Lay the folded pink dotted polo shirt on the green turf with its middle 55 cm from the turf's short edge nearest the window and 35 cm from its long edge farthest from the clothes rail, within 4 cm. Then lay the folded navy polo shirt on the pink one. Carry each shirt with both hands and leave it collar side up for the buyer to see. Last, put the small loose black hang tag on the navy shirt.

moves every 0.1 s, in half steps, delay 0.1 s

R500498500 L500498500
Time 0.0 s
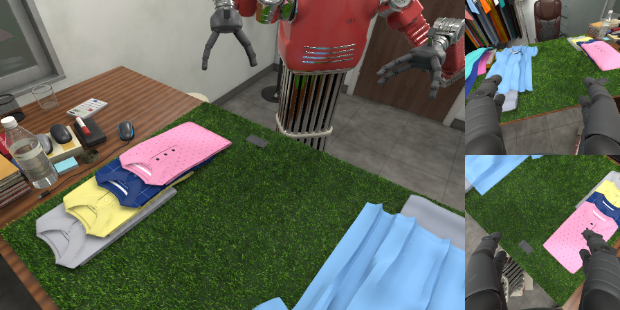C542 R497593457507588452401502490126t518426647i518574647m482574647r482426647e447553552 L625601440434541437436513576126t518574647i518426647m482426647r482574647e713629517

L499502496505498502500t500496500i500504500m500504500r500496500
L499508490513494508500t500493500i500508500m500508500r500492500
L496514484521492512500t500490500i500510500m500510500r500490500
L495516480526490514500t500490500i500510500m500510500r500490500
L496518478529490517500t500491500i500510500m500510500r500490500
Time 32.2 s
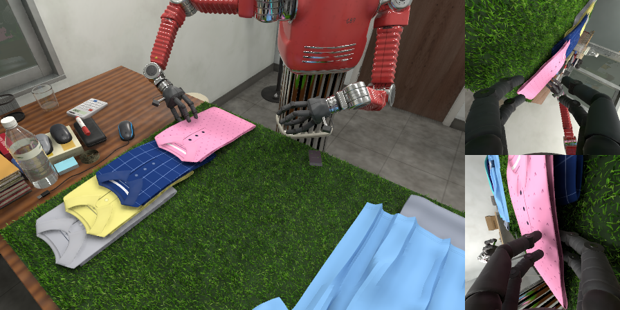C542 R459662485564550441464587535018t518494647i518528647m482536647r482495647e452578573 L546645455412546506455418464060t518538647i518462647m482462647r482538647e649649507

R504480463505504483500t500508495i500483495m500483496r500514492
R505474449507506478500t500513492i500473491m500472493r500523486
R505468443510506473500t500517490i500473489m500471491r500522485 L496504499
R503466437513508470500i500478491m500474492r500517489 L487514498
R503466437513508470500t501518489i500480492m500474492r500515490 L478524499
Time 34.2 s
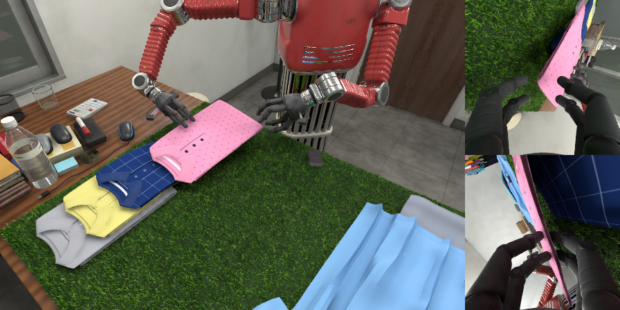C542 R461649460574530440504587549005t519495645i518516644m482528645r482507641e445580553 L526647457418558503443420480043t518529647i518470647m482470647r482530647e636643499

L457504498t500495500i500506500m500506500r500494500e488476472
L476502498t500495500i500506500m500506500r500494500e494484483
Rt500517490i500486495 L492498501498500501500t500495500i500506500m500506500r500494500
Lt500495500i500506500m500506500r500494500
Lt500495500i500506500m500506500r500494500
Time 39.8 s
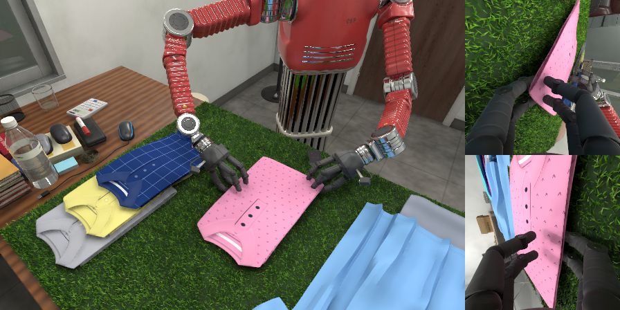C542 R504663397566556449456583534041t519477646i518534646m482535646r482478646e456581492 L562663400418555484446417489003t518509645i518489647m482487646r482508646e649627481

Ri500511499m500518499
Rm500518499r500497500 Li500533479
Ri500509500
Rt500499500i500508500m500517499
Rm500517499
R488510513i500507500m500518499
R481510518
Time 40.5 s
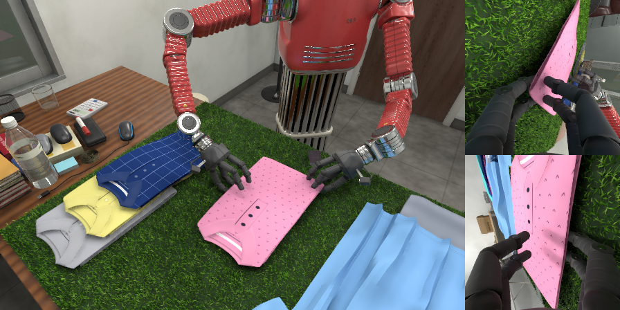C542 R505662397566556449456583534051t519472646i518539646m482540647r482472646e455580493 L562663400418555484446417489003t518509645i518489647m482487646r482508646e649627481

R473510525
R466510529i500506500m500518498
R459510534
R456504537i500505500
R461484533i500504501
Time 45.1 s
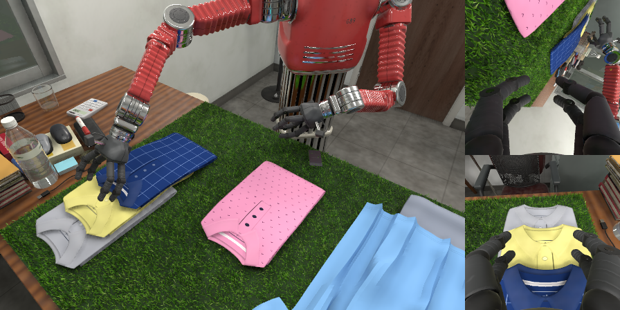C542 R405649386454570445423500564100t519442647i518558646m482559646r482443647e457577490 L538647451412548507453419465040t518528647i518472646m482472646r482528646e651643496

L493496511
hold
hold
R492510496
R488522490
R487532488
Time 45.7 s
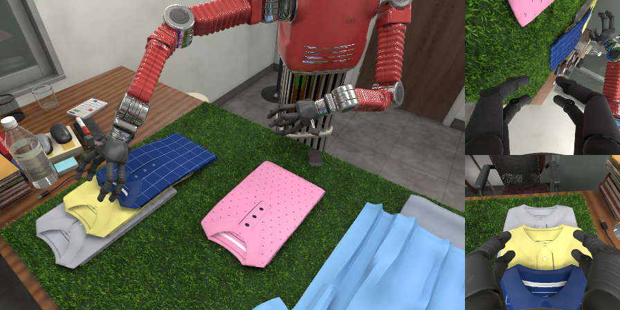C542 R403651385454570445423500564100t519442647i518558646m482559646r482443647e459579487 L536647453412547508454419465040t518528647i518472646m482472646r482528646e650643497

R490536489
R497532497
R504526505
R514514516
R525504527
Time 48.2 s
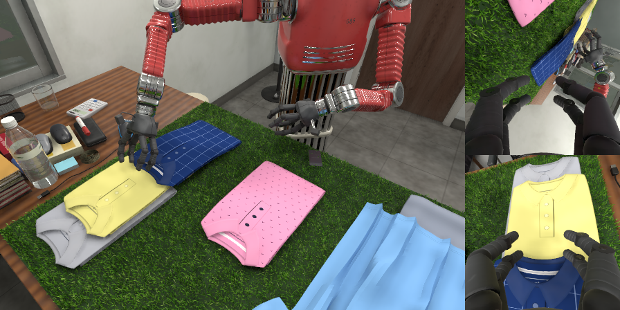C542 R425652415479580444423522559070t519455647i518541647m482543647r482459647e445576523 L536647453412547508454419465040t518528647i518472646m482472646r482528646e650643497

R517494588502490463500t500507500i500496500m500495500r500504500e498518588
R517496588501492461500t500504500r500502500
R517496588501492461500t500504500
R515496588502490463500t500505499i500492499m500492499r500509499
R515496588502490463500t500501500i500499500m500499500r500501500e514530567
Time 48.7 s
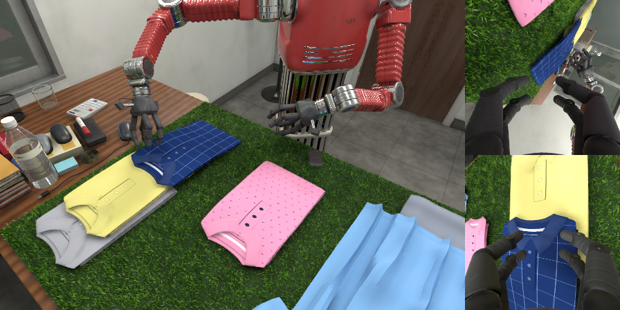C542 R430651440514581443431549553056t519463647i518535646m482535646r482465647e445581549 L536647453412547508454419465040t518528647i518472646m482472646r482528646e650643497

R515496588501490461500t500501500r500499500e515534560
R517498588502490463500e517532553
R517500588502490463500e516528545
R515504584502492463500i500501500m500501500e515524537
R513518566502494470500e513524525
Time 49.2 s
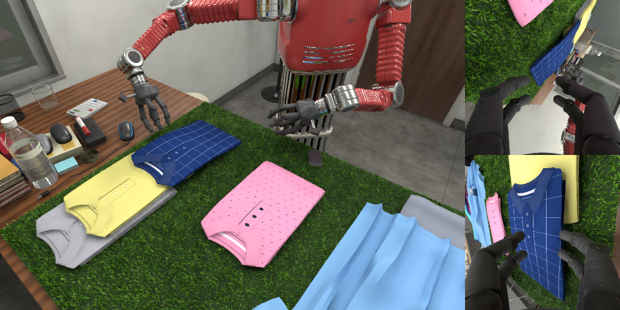C542 R435651463545571446447570548055t519464647i518535647m482535647r482464647e449589564 L536646453412547508454419465040t518528647i518472646m482472646r482528646e650643497

R511532543501494480500e506522506
R510544522e503520497
R505548509501498497500e501518491
R504542501e500516487
R501530497
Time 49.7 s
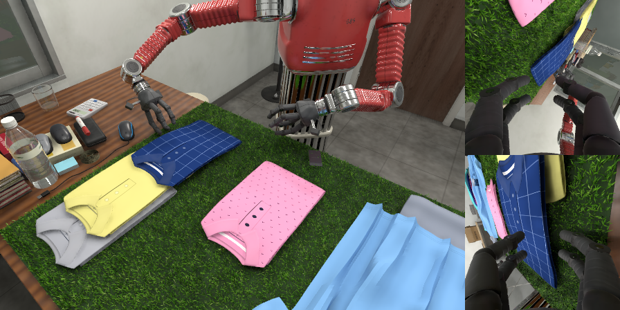C542 R438662469553567447453574547055t519464647i518536646m482536647r482464647e450594564 L536647453412547508454419465040t518528647i518472646m482472646r482528646e650643497

R502516499
hold
hold
hold
R509496490
R519496481
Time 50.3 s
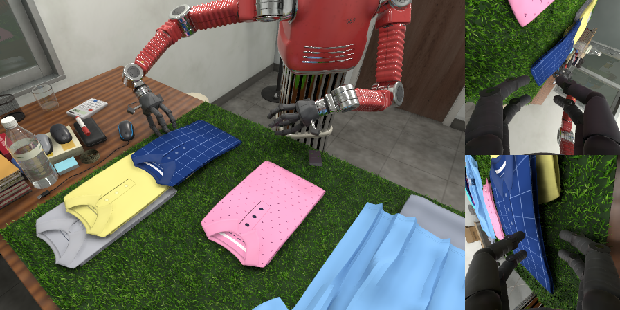C542 R438664468552567447452574547055t519464647i518536646m482536647r482464647e450595563 L536647453412547508454419465040t518528647i518472646m482472646r482528646e650643497

R525496476
R528496477
R527498480
R522498484
R513496489
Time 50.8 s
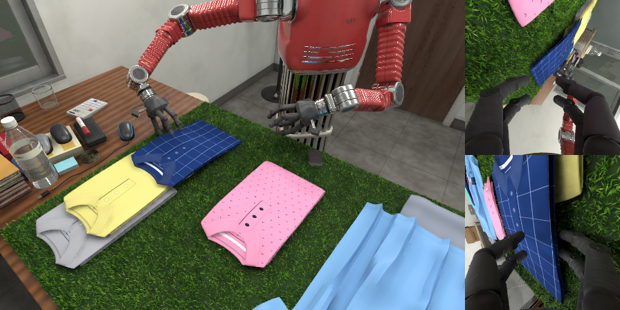C542 R445664462552567448452574547055t519464647i518536646m482536647r482464647e449594561 L536647453412547508454419465040t518528647i518472646m482472646r482528646e650643497

hold
hold
hold
Rt500503500i500497500m500497500r500503500 Lt500504500i500496500m500496500r500504500
R501494502t500505500i500495500m500495500r500505500 Lt500507500i500493500m500493500r500508500
R499494503499500496500t500505500 Lt500509500i500491500m500490500r500510500
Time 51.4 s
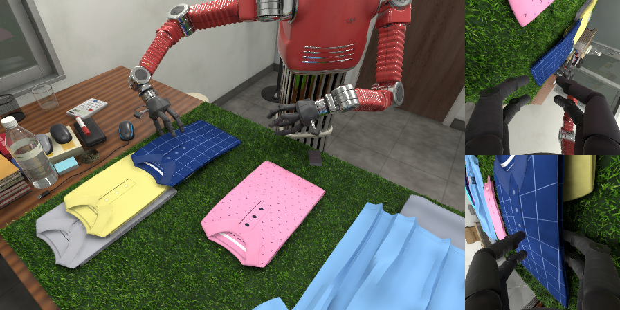C542 R446663461552567447452574547051t519467647i518534647m482534647r482466647e449594561 L536647453412547508454419465046t518531647i518469646m482469646r482531646e650643497

R497496503496500495500t500505500i500495500m500501500r500505500
R497496503494500496500t500505500i500495500m500502500r500505500
R498496505494500496500t500505500i500495500r500505500
R498498505496500495500t500505500i500495500r500505500
R496498506496500495500t500505500i500495500r500505500
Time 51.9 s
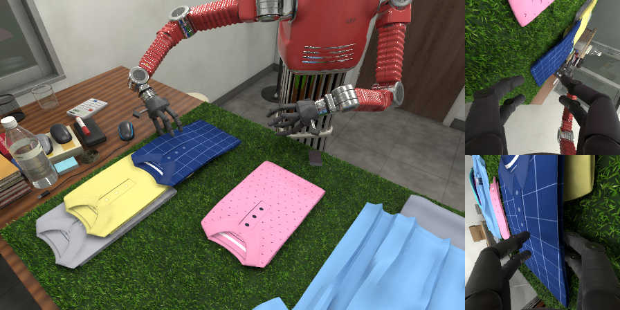C542 R445663462555563445455578544038t519474647i518527647m482535647r482473647e450596561 L536647453412547508454419465059t518538647i518463646m482462646r482538646e650643497

R496498506494500496500t500505500i500495500r500505500
R498498505494500496500t500505500i500500499r500505500
R498498505496500495500t500505500i500501500r500505500
R498498505496500495500t500505500r500505500
R498498505494500496500t500505500r500505500
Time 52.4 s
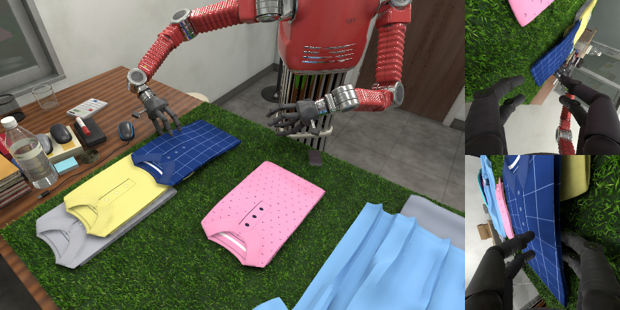C542 R444663463558557442459582541028t519482647i518526647m482535647r482481647e451599562 L536647453412547508454419465059t518538647i518463646m482462646r482538646e650643497

R496498506494500496500t500505500r500505500
R496498506495500493500t500505500r500505500
R498498505495500493500t500505500r500505500
R498498505496500495500t500505500r500505500
R499496504496500495500t500505500r500505500
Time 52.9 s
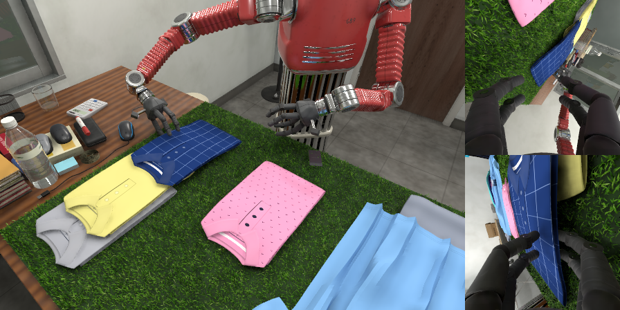C542 R444663464561552440463585537021t519489647i518526647m482534647r482487647e452601562 L536647453412547508454419465059t518538647i518463646m482462646r482538646e650643497

R503488501499502492500t500505500r500505500
R508478497503502486500t500505500r500505500
R513468495506504481500t500503500r500505500e500500500
R517460494508506476500t500502498i500494498m500494499r500504498 L498500501
R519454493509506471500t500507496i500485496m500484497r500511494 L492508501
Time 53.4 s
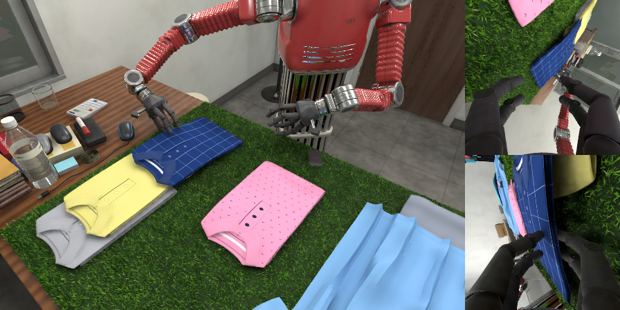C542 R446657464566545439477588541014t519495646i518526647m482537647r482494647e452602562 L536647453412547508454419465059t518538647i518463646m482462646r482538646e649643497

R518452491510506469500t500510494i500480494m500478495r500515491 L485518499
R516456492509506471500t500514493i500482494m500477495r500515491 L480524499
R517458494510506473500t500517491i500483494m500477494r500511493 L478526499
R516466496507504478500t500519490i500482493m500478494r500509495 L481522500
R512474498507502483500t500520488i500480491m500475492r500511493 L485518499
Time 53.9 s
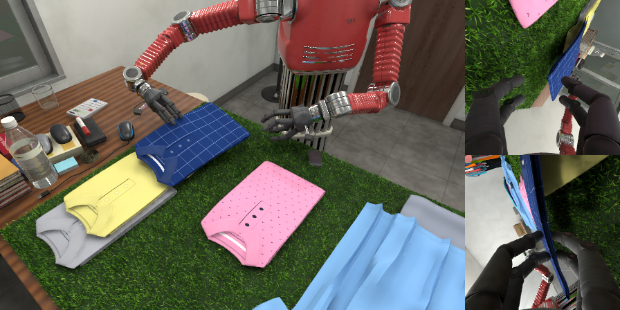C542 R451646462572533439500588548008t519495646i518519645m482530646r482506640e452600562 L532653453412547508454419465059t518538647i518463646m482462646r482538646e646644498

R506484498504502488500 L492510501
R502492499502500495500i500480492 L496502501
hold
hold
L491478499494504496500t500498500i500502500m500502500r500498500
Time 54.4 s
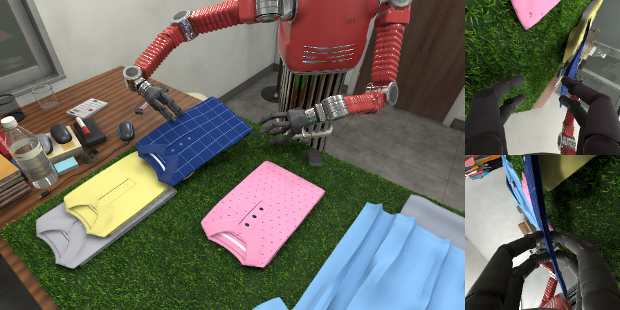C542 R452644461573530439506587549005t519496645i518517644m482528645r482507639e451599562 L530655453412547508454419465059t518538647i518463646m482462646r482538646e645644498

L478458499490508491500t500495500i500505500m500505500r500495500
R501498502501500497500t499518490i500482493m500479493r500511493 L468454499488510491500
L463466498491508493500t500495500i500505500m500505500r500495500
L455480499t500495500i500505500m500505500r500495500
L451494500t500495500i500505500m500505500r500495500
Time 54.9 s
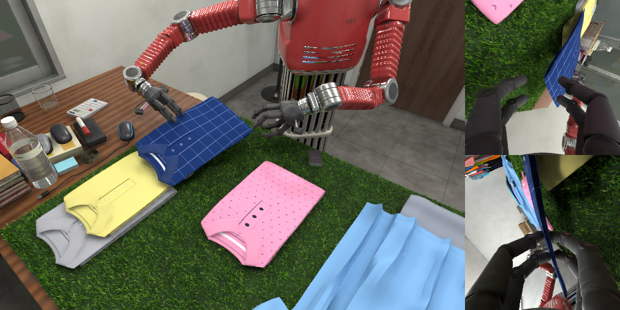C542 R452644461573530439506587550004t519497645i518516644m482527645r482507639e451599562 L521646452416553510446420474047t518531647i518468646m482468646r482532647e637636491

R498498501 L453502500499500498500t500495500i500505500m500505500r500495500
L460500500t500495500i500505500m500505500r500495500e474478486
L478500499t500495500i500505500m500505500r500495500e491484486
L494498500t500495500i500504500m500505500r500495500
Lt500495500i500505500m500505500r500495500
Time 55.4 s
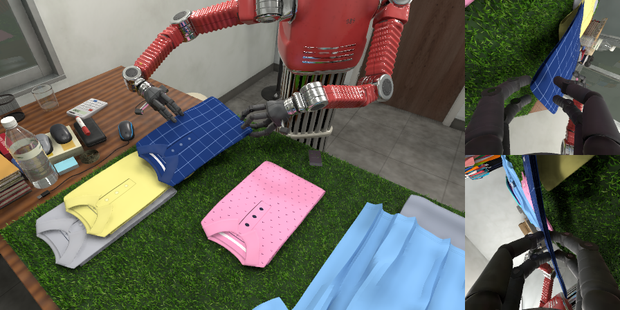C542 R452644461573530439506587550004t518497645i518517644m482527645r482507639e451599562 L513647452416554510446420474032t518523647i518475646m482475646r482525647e631632488

Lt500495500i500505500m500505500r500495500
Lt500495500i500505500m500505500r500495500
Lt500495500i500505500m500505500r500495500
Lt500495500i500505500m500505500r500495500
Lt500495500i500505500m500505500r500495500
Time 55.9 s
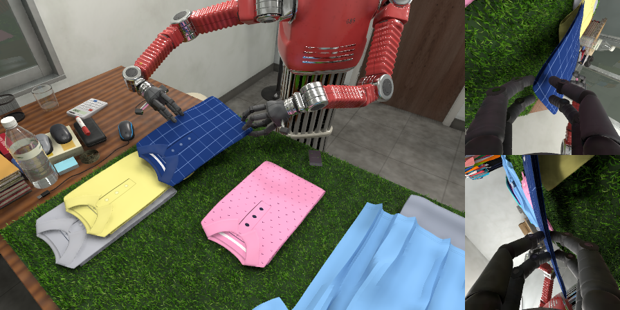C542 R452644461573530439506587550003t518497645i518517644m482527645r482507639e451599562 L513647452416554510446420474018t518516647i518482647m482482647r482518647e631632488

Lt500495500i500505500m500505500r500495500
Ri500483493r500511492 Lt500495500i500505500m500505500r500495500
Lt500495500i500505500m500505500r500495500
Lt500499500i500501500m500501500r500495500
Lr500495500
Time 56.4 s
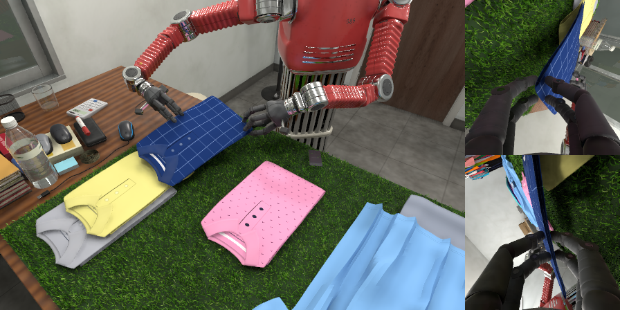C542 R452644461573530439506587550003t518498645i518517644m482527645r482507639e451599562 L513647452416554510446420474009t518510647i518485647m482486647r482511647e631632488

Lt500501499r500498500
R502496499501498502500 L502498499498500501500t500491497i500514495m500514495r500490496
R509496490496494508500 L508498493494496502500t500484493i500524489m500524489r500479489
R518496479492490513500 L517498483489494504500t500479489i500531483m500531483r500471483
R523496470488486521500 L524498479484492504500m500529484r500472483
R528496465485484524500t500514492i500480493r500513491 L529498475482488504500
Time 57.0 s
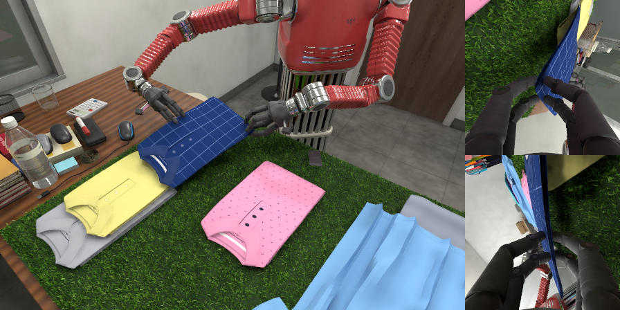C542 R454644459574532441500588547003t518499644i518518644m482526645r482507640e451599560 L515647450415552506448418476004t518507646i518487647m482489646r482509646e633633489

R530496464484482527500t500513492i500478492r500513490e492498473 L532498471480486505500t500482490m500527485
R531496463486482526500e492496471 L535498468480488503500
R537496455489484523500t500511493i500476490r500515489e492496467 L540500462482490502500
R541498447492488518500e490492461 L545502454486490503500
R547498441493492511500t499510494i500475489m500483494r500517488 L551502448490492501500
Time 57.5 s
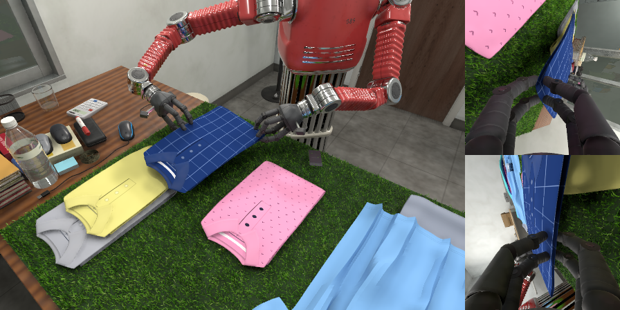C542 R464644447574542448472590533003t519501643i518521646m482524645r482505640e448598550 L525647440413548488454412486003t518507645i518488647m482489646r482508645e644637491

R552502437496494508500 L554504444494496500500m500526486r500474485
R553500434496496508500 L558502441496496499500
R550500438496496508500t500509495i500474489e484438431 L554504444r500475486
R550500438496496506500e485410412 L554504444496496499500
R552504432498496507500t500508495r500518487e495414398 L558504441
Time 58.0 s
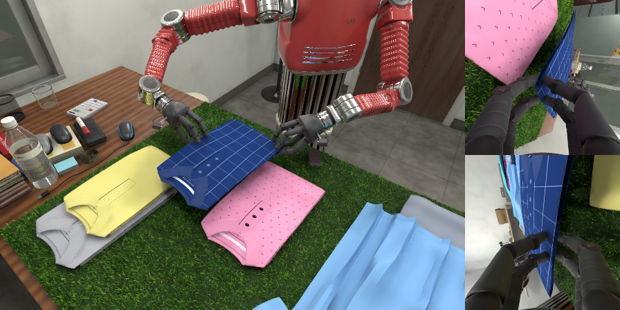C542 R478645429574544449466590528004t519502643i518521646m482524646r482504640e444585532 L539649426413546483455411489004t518507645i518487647m482489646r482508645e652635488

R554504432498498507500 L558506443496498499500
R554506432496498508500m500483493 L559504440496496499500
R552508432496496508500t499508496i500473488e520476414 L556506444496496499500e512492492
R550512433496496508500t499507496r500516489e523496422 L555512446496496499500e510490492
R544522444501498508500r500519487e523508434 L546516456499498496500e509486488
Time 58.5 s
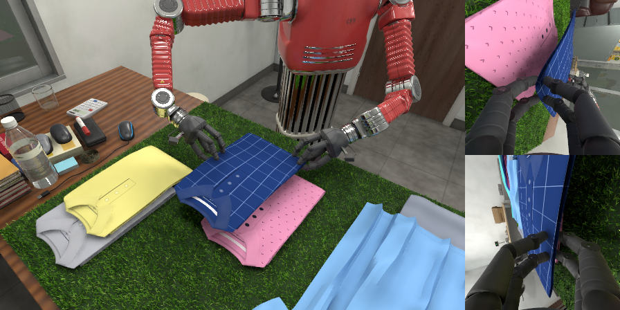C542 R491646413574546450462589525004t519502643i518522646m482524646r482504640e447575512 L552651411413544479456410491004t518507646i518487647m482489646r482509646e656633486

R533524456503500509500r500517489e520512448 L537516466501498491500
R521526471505500509500e517510460 L524518477502500489500
R515528478505500509500t500506497e516514467 L517522483504500488500
R512530481505500507500m500482493e516512469 L516520486505500490500
R511530483505502507500 L516522486503500490500m500528484
